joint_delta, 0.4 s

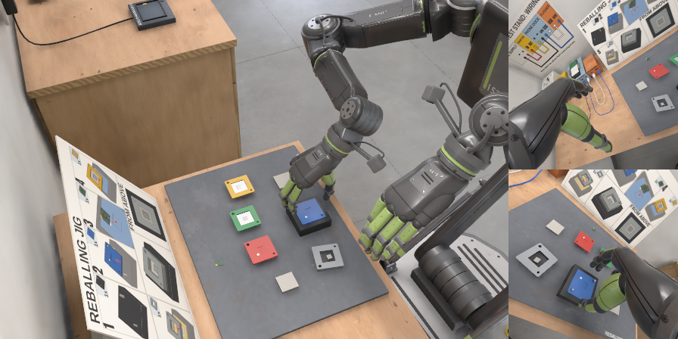R joints 70 34 -81 113 -143 89 -100, 488 -90 71, 0 -1 -100, 100 -6 0, 65, tips 15 7 125, 23 87 125, 6 87 126, -10 41 65, -22 40 58. L joints 91 43 -62 114 67 -101 62, 483 163 286, 0 0 -100, -100 0 0, 96, tips 15 12 123, 21 -106 124, 4 -106 125, -13 -107 122, -28 -104 102. Torso joints 382. Camera 873 519 960, -26 -62 -74, -91 42 -3

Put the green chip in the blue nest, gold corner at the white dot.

R517501512507522515494499t500500500i500501500m500500500r500499501l501499501
